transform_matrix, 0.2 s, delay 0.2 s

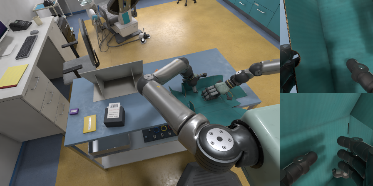R 492 -6 33, 1 74 -67, -3 67 74, 31, tips 0 -24 143, 23 26 146, 0 25 147, -23 26 147. L 597 27 40, 11 -46 -88, -95 21 -23, 64, tips 0 42 145, 23 -42 147, 0 -40 147, -23 -40 147. Base. Camera -44 410 893, 62 1 -78, -14 -98 -13
right matrix: -0.999 -0.033 0.009 0.492 -0.016 0.674 0.738 -0.006 -0.031 0.738 -0.674 0.033; gripper: 0.031; thumb: 0.000 -0.024 0.143; index: 0.023 0.026 0.146; middle: 0.000 0.025 0.147; ring: -0.023 0.026 0.147
left matrix: -0.291 -0.951 0.106 0.597 -0.862 0.213 -0.459 0.027 0.414 -0.225 -0.882 0.040; gripper: 0.064; thumb: 0.000 0.042 0.145; index: 0.023 -0.042 0.147; middle: 0.000 -0.040 0.147; ring: -0.023 -0.040 0.147
base: 0.000 0.000 0.000

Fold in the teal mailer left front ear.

right matrix: -1.000 -0.019 0.001 0.489 -0.013 0.677 0.736 -0.009 -0.015 0.736 -0.677 0.016; gripper: 0.070; thumb: 0.000 -0.063 0.145; ring: -0.023 0.025 0.147
left matrix: -0.291 -0.951 0.103 0.577 -0.862 0.214 -0.460 0.026 0.416 -0.223 -0.882 0.023; gripper: 0.065; index: 0.023 -0.040 0.147
